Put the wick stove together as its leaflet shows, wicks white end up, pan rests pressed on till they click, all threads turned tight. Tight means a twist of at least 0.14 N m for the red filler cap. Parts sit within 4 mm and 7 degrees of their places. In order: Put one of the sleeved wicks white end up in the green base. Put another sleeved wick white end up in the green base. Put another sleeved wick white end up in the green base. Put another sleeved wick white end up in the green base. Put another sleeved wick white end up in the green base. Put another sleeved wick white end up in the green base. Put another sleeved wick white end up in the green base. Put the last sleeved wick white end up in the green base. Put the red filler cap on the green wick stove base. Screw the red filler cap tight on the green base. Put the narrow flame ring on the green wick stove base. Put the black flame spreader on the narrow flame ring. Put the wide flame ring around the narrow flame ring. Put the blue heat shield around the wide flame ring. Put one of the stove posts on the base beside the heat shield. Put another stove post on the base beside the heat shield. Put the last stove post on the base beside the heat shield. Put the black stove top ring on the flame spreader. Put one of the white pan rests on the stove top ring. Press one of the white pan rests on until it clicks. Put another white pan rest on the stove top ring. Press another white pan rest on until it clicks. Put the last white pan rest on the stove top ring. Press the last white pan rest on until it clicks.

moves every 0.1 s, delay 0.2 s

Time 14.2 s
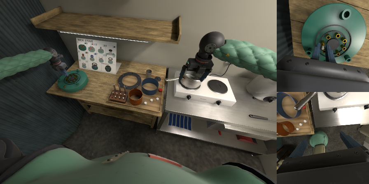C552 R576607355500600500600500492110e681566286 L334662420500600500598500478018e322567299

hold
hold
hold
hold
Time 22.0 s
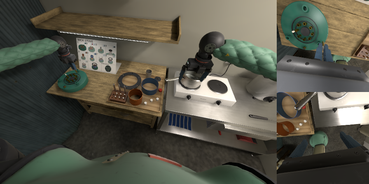C552 R576607355500600500600500492110e681566287 L360638416501600499598499478007e321561297

L457517520
L468526515
L480533508
L491529503
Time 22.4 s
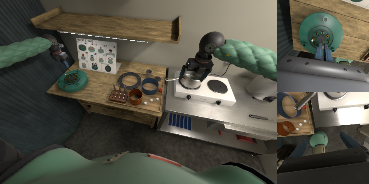C552 R576607355500600500600500492110e681566286 L341645425501600499598499478007e323563302

L498518500
L501507498
hold
hold
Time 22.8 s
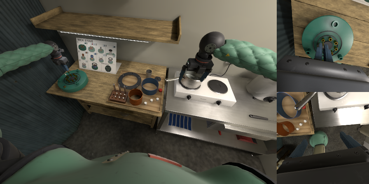C552 R576607354500600500600500492110e682566286 L339654426500600500598500478007e325566303

hold
hold
hold
hold
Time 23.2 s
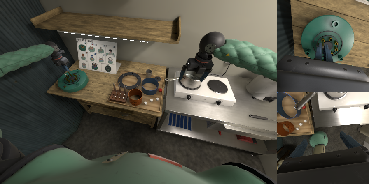C552 R576607355500600500600500492110e681566286 L339655426500600500598500478007e325566303

L502497499
hold
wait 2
L501502499
L501507499
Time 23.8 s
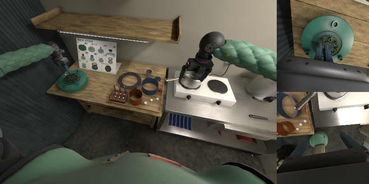C552 R576607355500600500600500492110e681566286 L339654426500600500598500478007e325566303

L501510499
L501511498
L501510498
L501508499
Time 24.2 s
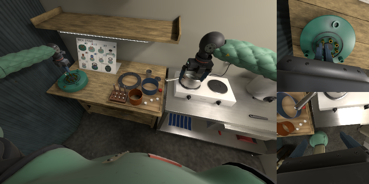C552 R576607355500600500600500492110e681566286 L339660426500600500598500478007e326568304

L501504499
L501500499501500500500
hold
hold
